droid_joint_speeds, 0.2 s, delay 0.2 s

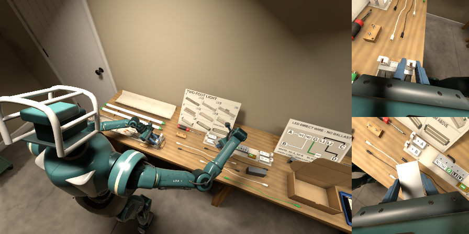R joints 42 60 -11 61 -110 100 -64, 484 -560 179, 22 25 -94, 74 -67 -1, 55. L joints 44 14 -66 94 -113 56 -29, 398 -136 84, -1 -74 -67, -100 1 1, 25. Torso joints 488. Base. Camera -116 -474 1050, 61 23 -76, 37 -93 1

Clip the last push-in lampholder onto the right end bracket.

[0.00, 0.00, 0.00, 0.00, 0.00, 0.00, 0.00, 0.59, -0.03, -0.01, -0.01, -0.05, 0.00, -0.04, -0.05, 1.00, 0.000, 0.000, 0.000, 0.00]
